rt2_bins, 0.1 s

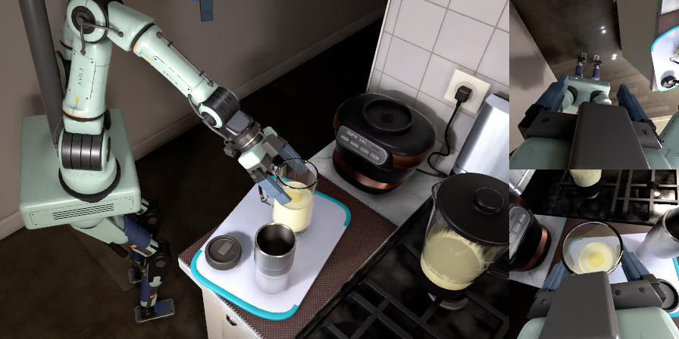R 374 -452 150, 55 -53 -64, -69 -72 1, 88. L 296 -19 353, 0 0 -100, 0 -100 0, 94. Camera 78 -1032 868, 23 65 -72, 95 -32 2

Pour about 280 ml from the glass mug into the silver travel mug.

0 127 127 133 130 126 128 42 128 128 128 128 128 128 0
